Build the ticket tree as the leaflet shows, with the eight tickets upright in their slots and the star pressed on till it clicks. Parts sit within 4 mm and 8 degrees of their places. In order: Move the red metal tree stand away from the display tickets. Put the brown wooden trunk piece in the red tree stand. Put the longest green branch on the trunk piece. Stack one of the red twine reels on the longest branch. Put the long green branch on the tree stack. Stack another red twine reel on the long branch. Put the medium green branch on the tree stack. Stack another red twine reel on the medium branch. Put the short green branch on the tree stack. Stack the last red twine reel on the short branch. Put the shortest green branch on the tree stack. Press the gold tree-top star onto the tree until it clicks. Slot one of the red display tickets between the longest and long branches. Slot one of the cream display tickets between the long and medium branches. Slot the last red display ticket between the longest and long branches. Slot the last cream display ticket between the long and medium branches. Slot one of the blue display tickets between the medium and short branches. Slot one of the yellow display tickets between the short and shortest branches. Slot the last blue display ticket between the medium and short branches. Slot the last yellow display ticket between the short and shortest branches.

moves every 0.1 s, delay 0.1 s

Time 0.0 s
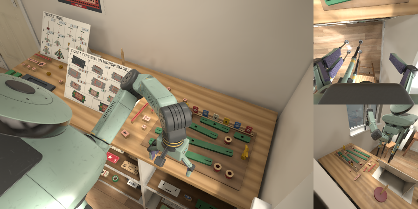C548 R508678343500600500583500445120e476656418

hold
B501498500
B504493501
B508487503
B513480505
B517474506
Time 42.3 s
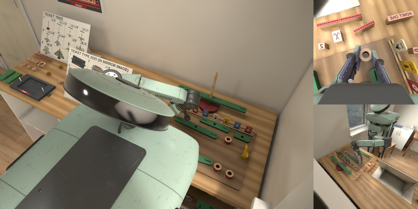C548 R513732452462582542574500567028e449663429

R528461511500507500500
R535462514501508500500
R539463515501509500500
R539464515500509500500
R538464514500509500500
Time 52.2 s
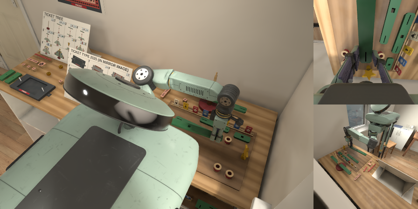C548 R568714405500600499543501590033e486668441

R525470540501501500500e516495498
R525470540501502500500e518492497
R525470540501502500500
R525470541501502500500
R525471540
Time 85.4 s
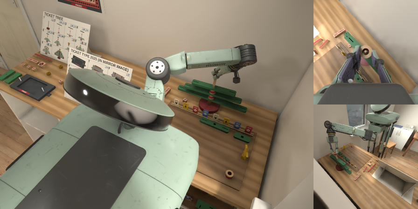C548 R575690473479582553594502535028e499653433

R500531500
R500529500
R500524500
R500517500
R500513500500500500522e499509504
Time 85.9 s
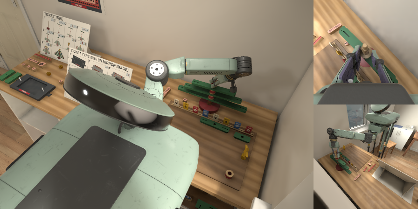C548 R575704473479582553594502535028e498658436

hold
hold
hold
R500500500
hold
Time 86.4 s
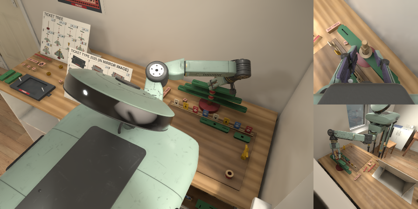C548 R575705473479582553594502535050e498660437

hold
hold
R503488492
R506478484500499499500
R507482477497496497500
R505495474494492495500
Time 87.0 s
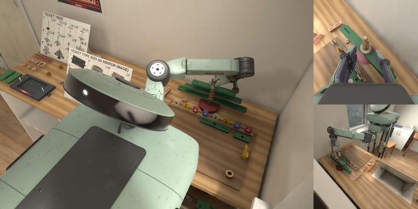C548 R577699467479583552593500537050e499657435

R503510475492489494500
R502520476491487492497
R501524477490486491500
R500524478490486492500
R500524477490486492500
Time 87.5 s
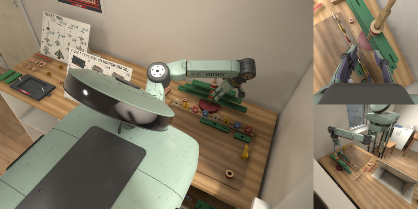C548 R577709454482593532581496558047e499663438

R501524478490486491500e491516507
R501524478490486491500e489514506
R501524478490486491500
R501523478490486492497
R501522478490487492500
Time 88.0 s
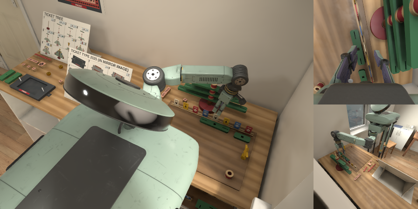C548 R578723440493599509560497580044e494672442

R501520481491489492500
R500516485493491494500
R500509491496494497500
hold
hold
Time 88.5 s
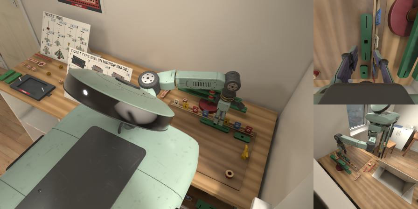C548 R578728435500600501550500587044e489678443

hold
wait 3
R500512500499501499500
R501523500
R501526501
R501522500500501500500
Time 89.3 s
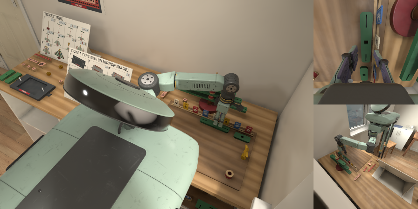C548 R578735435500600500551500586044e489683444

R500516500
R500512500500500500497
R499506498
R497502495500500500494
R496501493
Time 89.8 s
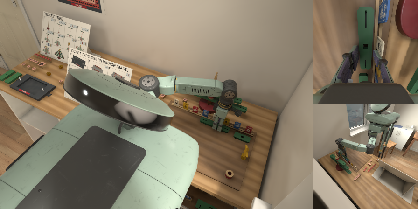C548 R578741434500600500551500586038e488685444

R495501493
R496501494
R497501495
R499503497
R500504499
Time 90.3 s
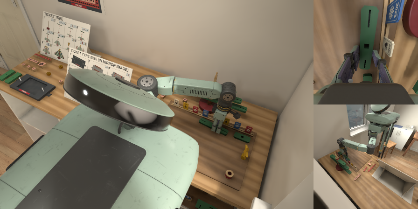C548 R576742431500600500551500586037e487685444

hold
hold
R500500500500500500483
hold
hold
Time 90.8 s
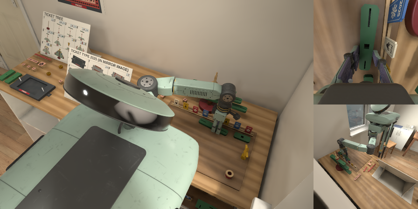C548 R576743431500600499551500586036e487686445

hold
hold
hold
hold
hold
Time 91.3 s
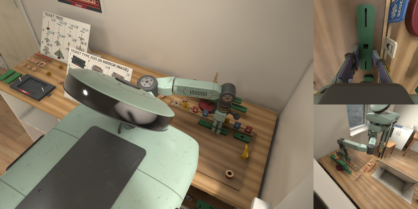C548 R576743431500600499551500586033e487686445

hold
hold
R500487500
R500474501
R499464505
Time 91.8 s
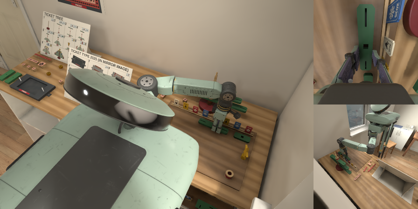C548 R576737431500600500551500586033e487683444

R498461510500499500500
R497460517
R495458523500498500500
R494459526500498500500
R495459528501498500500
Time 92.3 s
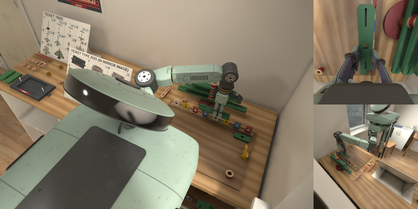C548 R574713443501600499549500587033e485673442

R495460528501498500500
R495459528500497501500
R495459527
R495460527501498500500
R495460528501498500500
